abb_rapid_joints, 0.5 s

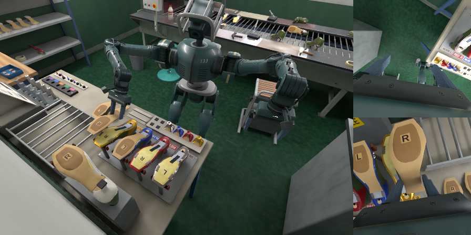R joints 114 52 -108 103 78 -74 64, 553 -273 984, 48 -10 -87, -20 -98 0, 52. L joints 133 38 -128 52 121 -103 6, 535 393 1127, 0 0 -100, 0 -100 0, 110. Torso joints 318. Base. Camera 1028 218 1620, -65 -22 -72, -35 94 3
T_ROB_R: MoveAbsJ [114.1,52.5,-108.1,103.3,78.2,-74.0,64.0], vmax, fine, tool0;
T_ROB_R: g_MoveTo 51.6;
T_ROB_L: MoveAbsJ [132.6,38.2,-127.9,52.0,120.5,-103.4,6.5], vmax, fine, tool0;
T_ROB_L: g_MoveTo 110.0;
Set_torso [318.1];
Set_base [0.0,0.0,0.0];

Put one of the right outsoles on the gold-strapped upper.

T_ROB_R: MoveAbsJ [110.3,44.4,-108.8,98.9,75.2,-70.7,69.0], vmax, fine, tool0;
T_ROB_R: g_MoveTo 40.6;
T_ROB_L: MoveAbsJ [132.6,38.2,-127.8,51.9,120.6,-103.5,6.4], vmax, fine, tool0;
Set_torso [317.1];
Set_base [-0.1,0.0,0.0];
